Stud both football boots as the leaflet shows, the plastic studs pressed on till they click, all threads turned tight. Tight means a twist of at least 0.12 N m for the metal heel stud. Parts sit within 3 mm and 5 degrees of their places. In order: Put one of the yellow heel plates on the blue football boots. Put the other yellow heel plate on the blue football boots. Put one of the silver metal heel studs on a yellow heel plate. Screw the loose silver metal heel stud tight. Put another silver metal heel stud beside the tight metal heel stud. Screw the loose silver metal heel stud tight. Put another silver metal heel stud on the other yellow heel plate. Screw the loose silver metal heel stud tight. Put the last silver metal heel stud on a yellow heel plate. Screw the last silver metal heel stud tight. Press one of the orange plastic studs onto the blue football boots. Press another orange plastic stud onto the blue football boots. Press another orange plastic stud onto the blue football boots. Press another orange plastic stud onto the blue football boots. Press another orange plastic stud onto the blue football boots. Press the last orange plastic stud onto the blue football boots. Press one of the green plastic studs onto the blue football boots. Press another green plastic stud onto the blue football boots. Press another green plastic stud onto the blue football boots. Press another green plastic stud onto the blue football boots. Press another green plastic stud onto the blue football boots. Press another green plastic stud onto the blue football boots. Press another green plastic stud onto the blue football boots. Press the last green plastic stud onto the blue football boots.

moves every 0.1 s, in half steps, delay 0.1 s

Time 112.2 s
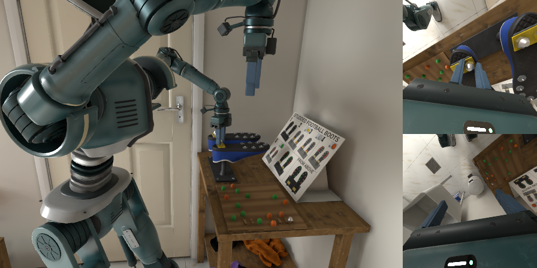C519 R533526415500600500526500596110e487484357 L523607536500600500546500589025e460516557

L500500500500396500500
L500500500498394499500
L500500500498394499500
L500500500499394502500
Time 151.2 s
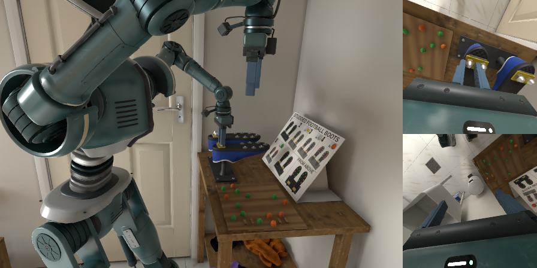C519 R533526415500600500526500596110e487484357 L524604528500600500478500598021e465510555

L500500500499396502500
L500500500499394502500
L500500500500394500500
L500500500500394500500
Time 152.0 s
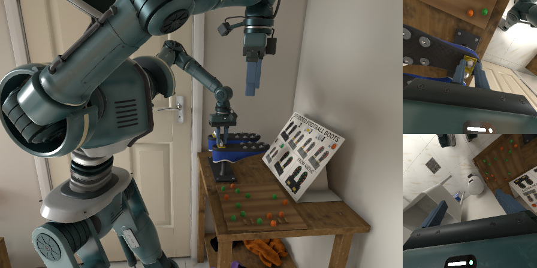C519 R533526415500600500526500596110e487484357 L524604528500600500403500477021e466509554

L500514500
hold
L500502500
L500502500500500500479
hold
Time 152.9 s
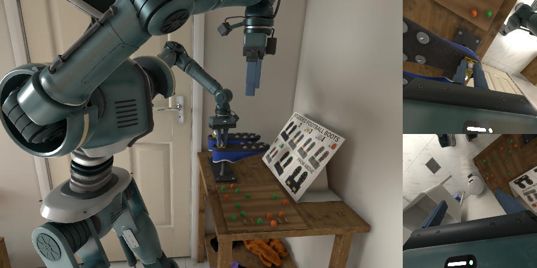C519 R533526415500600500526500596110e487484357 L524607528500600500405500468017e467510555

L500500500502586501500
L500500500501602498500
L500500500501604498500
L498500499500606500500
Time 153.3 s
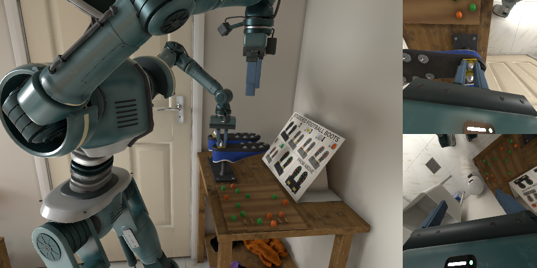C519 R533526415500600500526500596110e487484357 L524607528500600500401500511017e467510555

L498500499500606500500
L498500499501606498500e493504502
L498500499501606498500
L498500499500606500500
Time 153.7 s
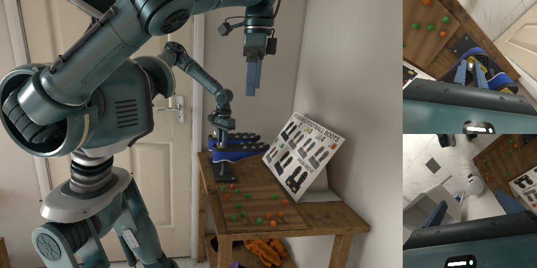C519 R533526415500600500526500596110e487484357 L524607528500600500447500585017e467510555

L498500501500606500500
L498500501500606500500
L498498501500606500500
L498498501501606498500
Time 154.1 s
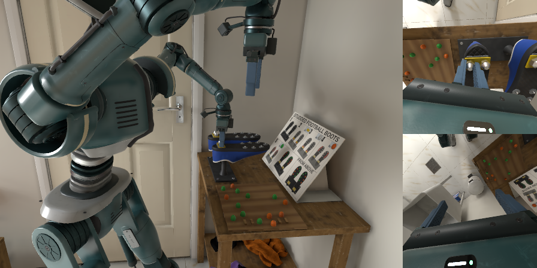C519 R533526415500600500526500596110e487484357 L524607527500600500524500597017e467511555

L498498501501606498500
L498498501502606501500
L497498503502606501500
L499498504502604499500
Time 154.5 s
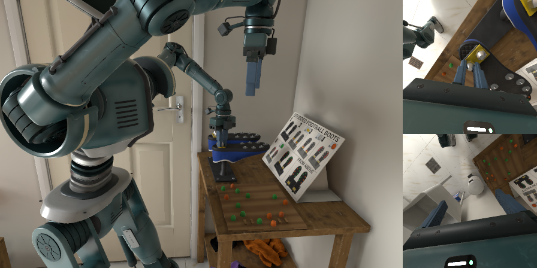C519 R533526415500600500526500596110e487484357 L524607527500600499587500549017e467511555

L499498504502604499500
L499498504502606499500
L499498504501606498500
L499498504501606498500
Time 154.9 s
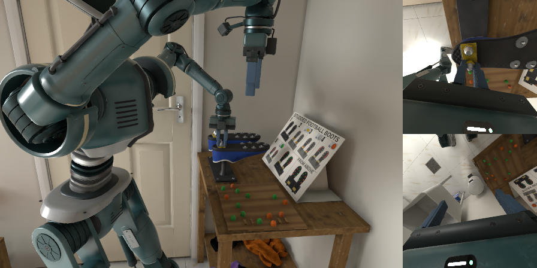C519 R533526415500600500526500596110e487484357 L524607527500600500598500482017e467511555

L501498502501606498500e495506503
L501498502501606498500
L501498502501606498500
L501498502501604498500
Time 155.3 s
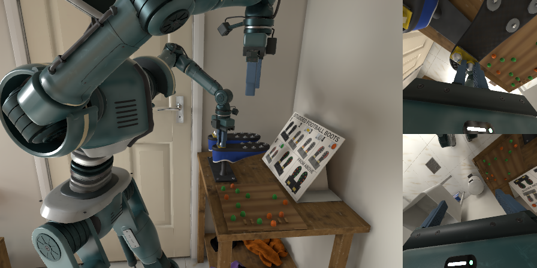C519 R533526415500600500526500596110e487484357 L524607527499600500546500411017e466512555

L501498502501598498500
L501498502501562498500
L502498501501522498500
hold
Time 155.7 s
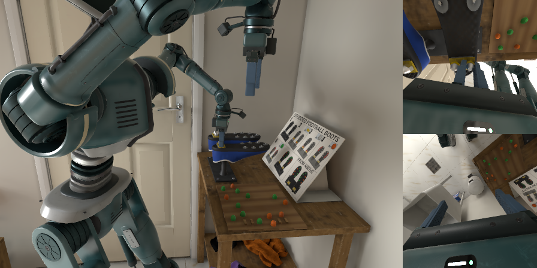C519 R533526415500600500526500596110e487484357 L523607528499600500484500401017e466512555

hold
L502498501499500498510
L502498501499500498504
hold
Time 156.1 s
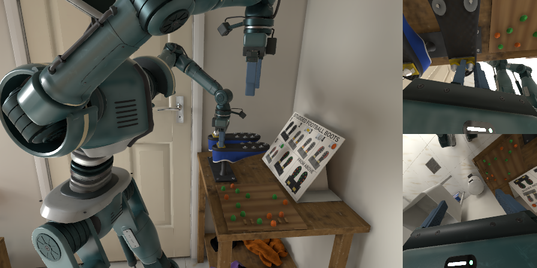C519 R533526415500600500526500596110e487484357 L524607528500600500480500402023e466511555

hold
L498494499
L498484499
L500482500500476500500
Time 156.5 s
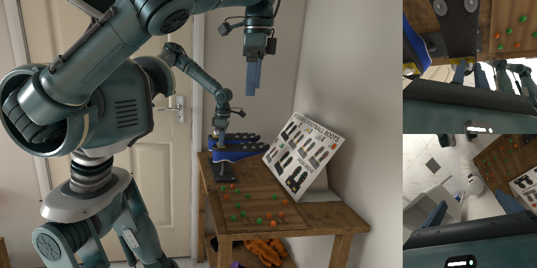C519 R533526415500600500526500596110e487484357 L524606528500600500480500402021e466511555

L500490500500432500500
L500498500499404502500
L500502500499396502500
L500502500500394500500
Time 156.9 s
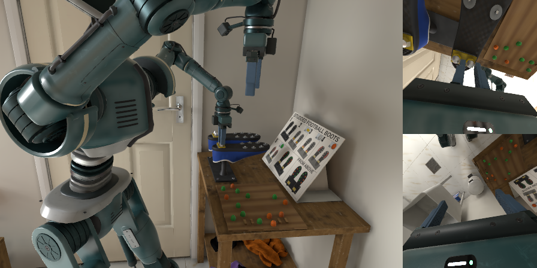C519 R533526415500600500526500596110e487484357 L524604528500600500533500406021e465509555

L500500500500394500500
L500498500500394500500
L500500500500396500500e498504501
L500500500499394502500
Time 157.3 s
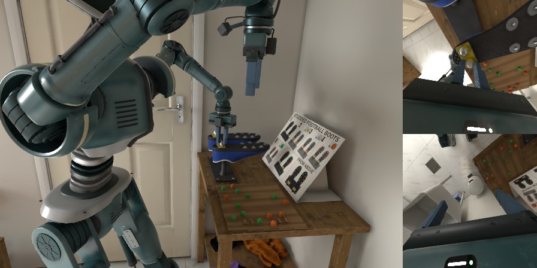C519 R533526415500600500526500596110e487484357 L524604528500600500591500458021e465509554

L500500500499394502500
L500500500500394500500
L500500500500394500500
L500500500500394500500
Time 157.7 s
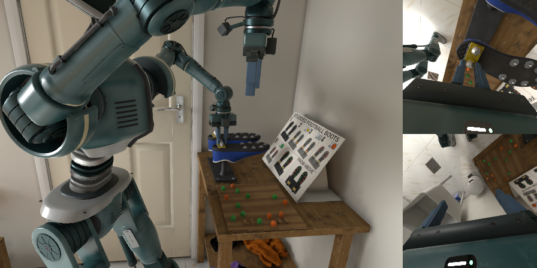C519 R533526415500600500526500596110e487484357 L524604528500600500593500537021e465509554

L500500500500394500500
L500500500498396499500
L500500500498396499500
L500500500499394502500
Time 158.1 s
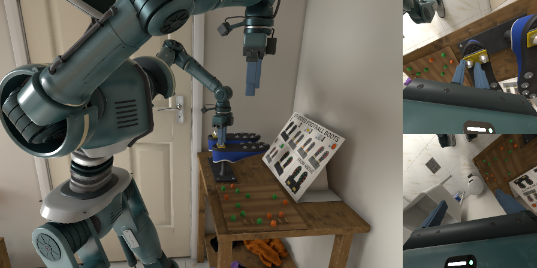C519 R533526415500600500526500596110e487484357 L524604528500600500538500592021e466508554

L500500500499394502500e499504502
L500500500500394500500
L500500500500394500500
L500500500500394500500
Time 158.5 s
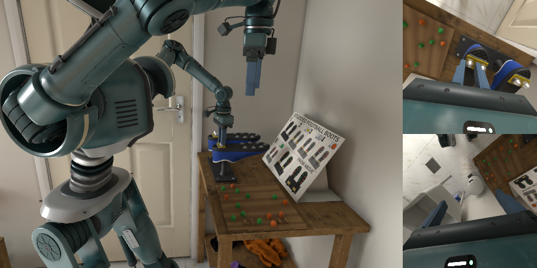C519 R533526415500600500526500596110e487484357 L524604528500600500460500591021e466508554

L500500500500394500500
L500500500498394499500
L500500500498394499500
L500500500499394502500
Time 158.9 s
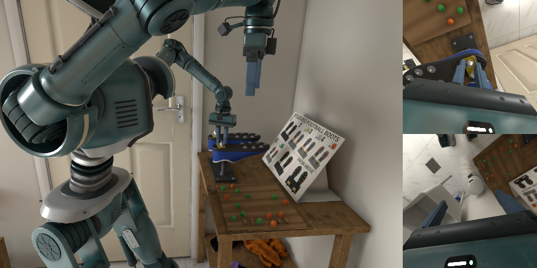C519 R533526415500600500526500596110e487484357 L524604528500600500406500534021e466507554

L500500500499394502500
L500506500500420500500
L500514500500462500500
L501516498500490500500
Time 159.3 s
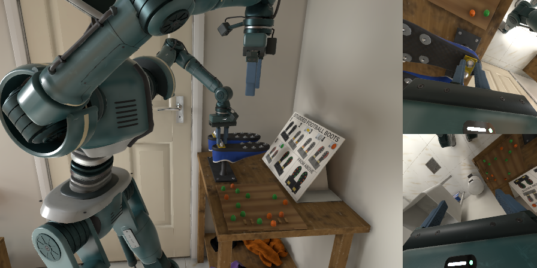C519 R533526415500600500526500596110e487484357 L524605528500600500405500469021e467507554

L500512500
hold
hold
L500500500500500500479
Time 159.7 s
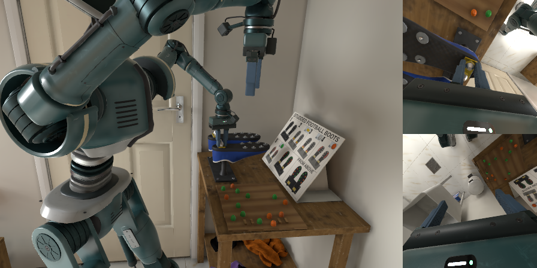C519 R533526415500600500526500596110e487484357 L524607528500600500405500468021e468508554

hold
hold
L500500500
L500500500500508500500
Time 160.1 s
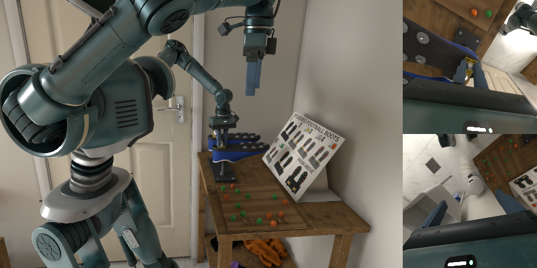C519 R533526415500600500526500596110e487484357 L524607528500600500405500467017e468508554

L500500500500546500500
L500500500500586500500
L500500500500602500500e495506503
L500500500501604498500
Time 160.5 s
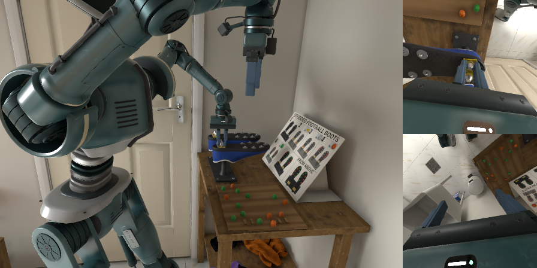C519 R533526415500600500526500596110e487484357 L524607528500600500401500511017e468508554

L498500499501606498500
L498500499500606500500
L498500499500606500500
L498500499500606500500
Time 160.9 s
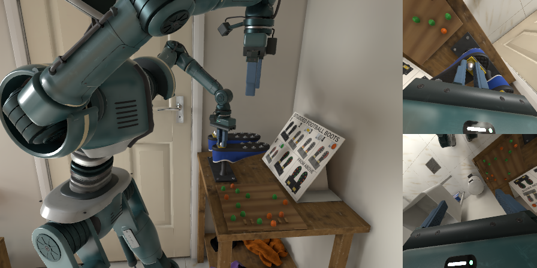C519 R533526415500600500526500596110e486484357 L524607528500600500438500579017e467509554

L498500499500606500500
L498500499501606498500
L498498501501606498500
L498498501500606500500
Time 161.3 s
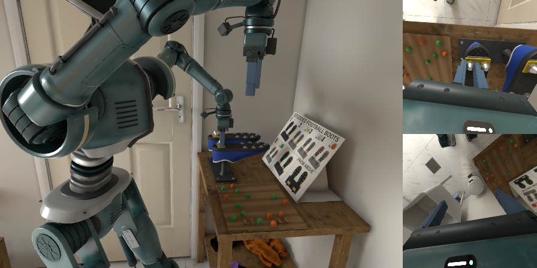C519 R533526415500600500526500596110e486484357 L524607527500600500514500599017e467509554

L498498501502606501500
L498498501502606501500
L498498501502606501500
L499498502501606498500
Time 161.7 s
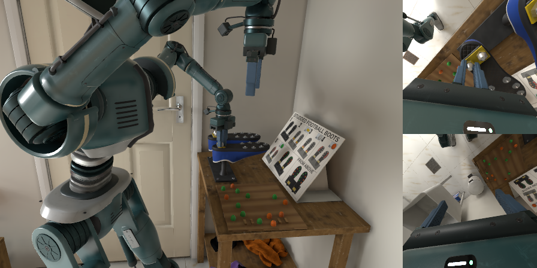C519 R533526415500600500526500596110e486484357 L524607527500600500581500558017e467509554

L499498504501606498500
L499498504502606499500
L499498504502606499500
L499498502502606499500
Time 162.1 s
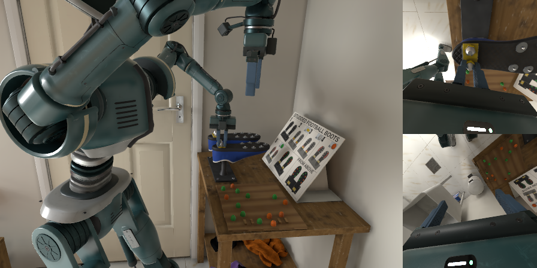C519 R533526415500600500526500596110e486484357 L524607527500600500598500481017e467510554

L499498502501606498500
L499498502501606498500
L501498502501606498500
L501498502501606498500
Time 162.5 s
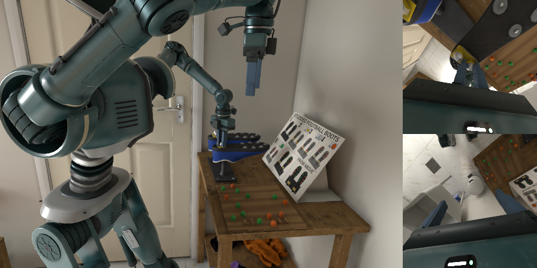C519 R533526415500600500526500596110e486484357 L524607527499600500554500416017e467510554

L501498502501604498500
L501498502501598498500
L502498501501562498500e495504503
hold
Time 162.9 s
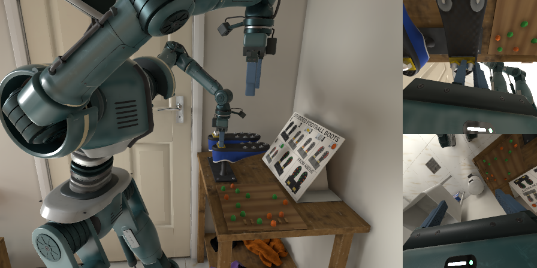C519 R533526415500600500526500596110e486484357 L524607528499600500484500401017e467510554

hold
L502498501501500498500
L502498501501500498510
L502498501501500498504
hold
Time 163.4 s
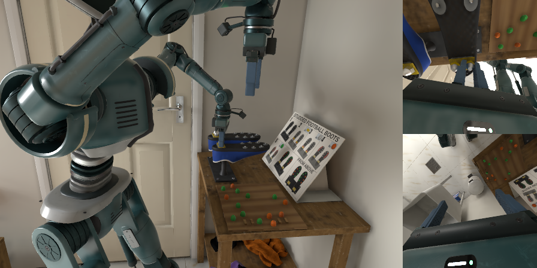C519 R533526415500600500526500596110e486484357 L524607528500600500480500402018e467511555

L499500502
L498500499
L498490499
L500480500500492500500
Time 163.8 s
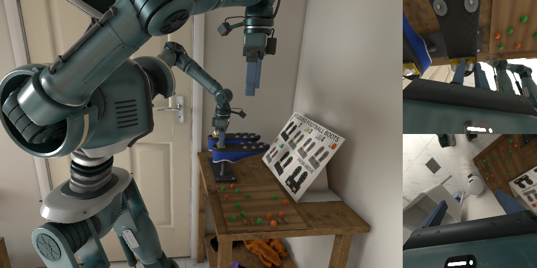C519 R533526415500600500526500596110e487484357 L524607528500600500480500402021e467510555

L500484500500456500500
L500494500500416500500
L500500500498398501500
L500502500498394501500
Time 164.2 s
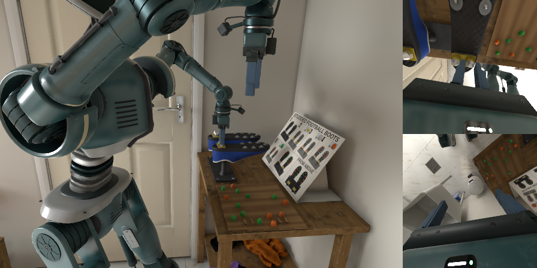C519 R533526415500600500526500596110e487484357 L524604528500600501513500401021e465509554

L500500500500394500500
L500500500500394500500
L500500500500394500500
L500500500499394502500
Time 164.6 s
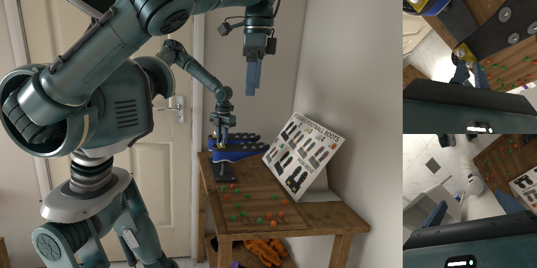C519 R533526415500600500526500596110e487484357 L524604528500600500581500441021e466508554

L500500500499394502500
L500500500500394500500e498502501
L500500500500394500500
L500500500500396500500
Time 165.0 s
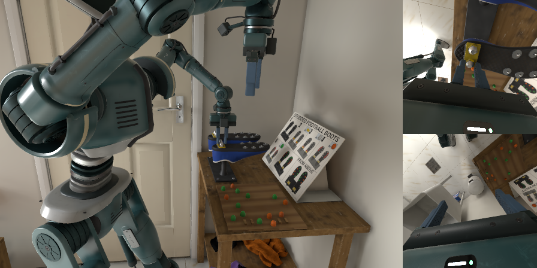C519 R533526415500600500526500596110e487484357 L524604528500600500598500518021e466508554

L500500500499394502500
L500500500499394502500
L500500500500394500500
L500500500500394500500
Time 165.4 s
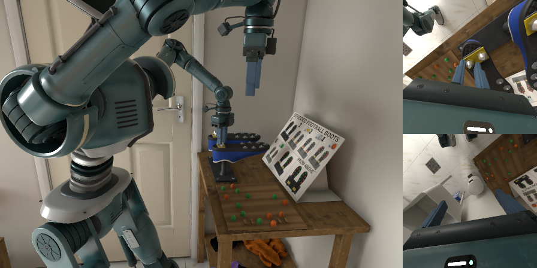C519 R533526415500600500526500596110e487484357 L524604528500600500556500583021e466507554

L500500500500394500500
L500500500500394500500
L500500500498396499500
L500500500498396499500
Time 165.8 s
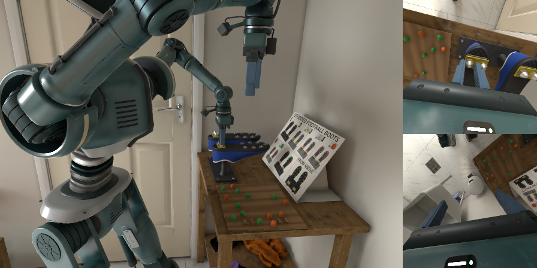C519 R533526415500600500526500596110e487484357 L524604528500600500488500599021e467506553

L500500500500394500500e499504502
L500500500500394500500
L500500500500394500500
L500500500499394502500
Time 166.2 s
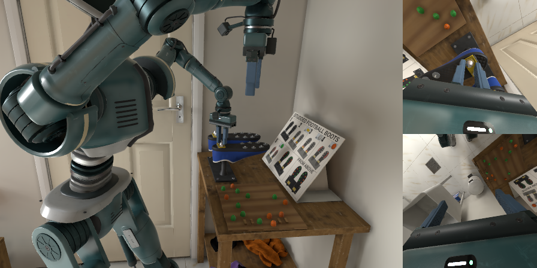C519 R533526415500600500526500596110e487484357 L524604528500600500415500552021e467506553

L500500500499394502500
L500502500500402500500
L500510500500440500500
L500516500500478500500
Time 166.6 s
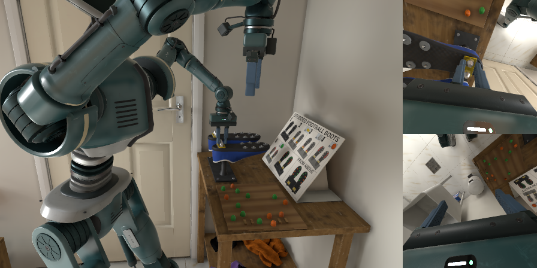C519 R533526415500600500526500596110e487484357 L524604528500600500403500477021e468506553

L500514500
L500508500
hold
hold
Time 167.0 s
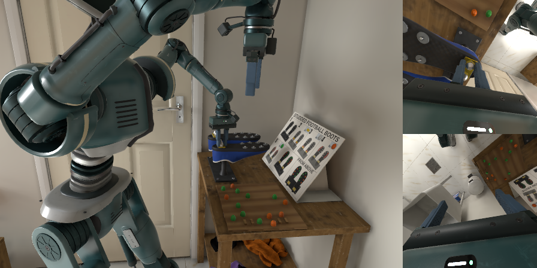C519 R533526415500600500526500596110e487484357 L524607528500600500406500467021e469507553

L500500500500502500479
hold
hold
hold
